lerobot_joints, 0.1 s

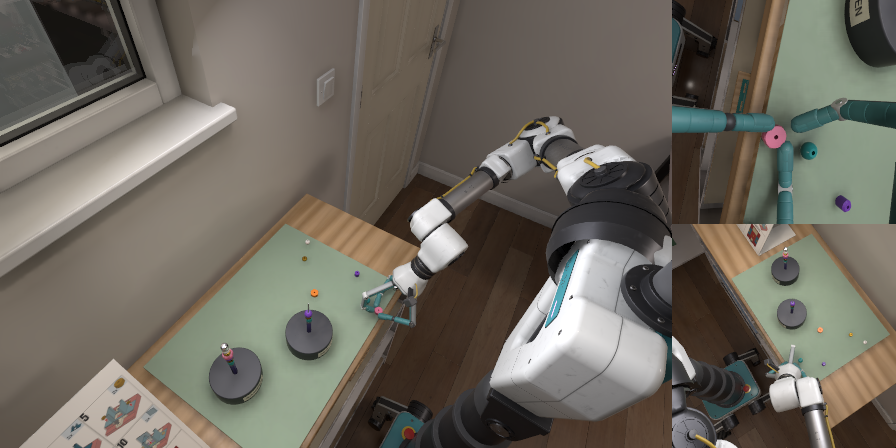R joints 44 65 -86 130 -144 46 -92, 326 -101 862, 33 40 -86, 94 -23 25, 19, tips 0 -16 167, 12 7 166, -15 10 167. Torso joints 489. Camera 155 366 1763, 35 -56 -75, -82 -57 4
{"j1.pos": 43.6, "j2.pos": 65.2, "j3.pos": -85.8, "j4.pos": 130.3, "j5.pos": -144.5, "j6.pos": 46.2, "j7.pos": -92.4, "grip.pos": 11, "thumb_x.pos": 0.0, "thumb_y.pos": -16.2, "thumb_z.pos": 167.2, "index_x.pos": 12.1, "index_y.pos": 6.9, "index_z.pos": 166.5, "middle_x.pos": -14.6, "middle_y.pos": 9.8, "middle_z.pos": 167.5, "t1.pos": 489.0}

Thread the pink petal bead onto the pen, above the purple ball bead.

{"j1.pos": 45.2, "j2.pos": 66.1, "j3.pos": -84.9, "j4.pos": 132.4, "j5.pos": -142.3, "j6.pos": 48.0, "j7.pos": -92.7, "grip.pos": 2, "thumb_x.pos": 0.0, "thumb_y.pos": -15.1, "thumb_z.pos": 166.5, "index_x.pos": 12.5, "index_y.pos": 7.4, "index_z.pos": 166.5, "middle_x.pos": -11.7, "middle_y.pos": 6.8, "middle_z.pos": 165.5, "t1.pos": 489.0}
